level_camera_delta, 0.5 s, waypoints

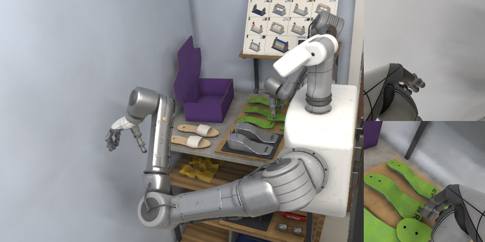R 318 1042 1678, -4 100 0, 39 1 92, 63, tips 12 11 134, 25 90 135, 7 91 135, -11 91 131. L -296 765 1118, 0 100 0, 92 0 -39, 104, tips 9 10 133, 25 -112 135, 6 -113 135, -11 -113 131. Base. Camera 1119, -8 52 85, 99 14 0

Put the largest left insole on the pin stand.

R513508507500499500503t500499500i500501500m500501500r500501500 L500500500500500500500 B500500500
